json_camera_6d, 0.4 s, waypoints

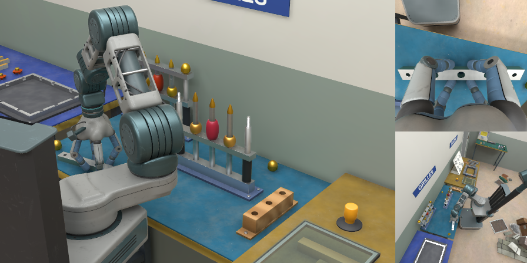R -288 93 1783, 1 89 45, -28 -43 86, 45, tips 0 -33 158, 32 0 158, 0 31 158, -31 0 158. Base. Camera 1709, -1 -89 -45
{"arm": {"position": [-0.288, 0.093, 1.783], "rotation": [-0.961, 0.133, -0.244, -0.278, -0.431, 0.859], "gripper": 0.045, "thumb": [0.000, -0.033, 0.158], "index": [0.032, 0.000, 0.158], "middle": [0.000, 0.031, 0.158], "ring": [-0.031, 0.000, 0.158]}, "base": [0.000, 0.000, 0.000]}

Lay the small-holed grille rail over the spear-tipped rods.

{"arm": {"position": [-0.286, 0.088, 1.780], "rotation": [-0.963, 0.128, -0.238, -0.270, -0.434, 0.860], "gripper": 0.024, "thumb": [0.000, -0.011, 0.148], "index": [0.002, 0.000, 0.143], "middle": [0.000, 0.000, 0.142], "ring": [0.001, 0.000, 0.142]}, "base": [0.000, 0.000, 0.000]}
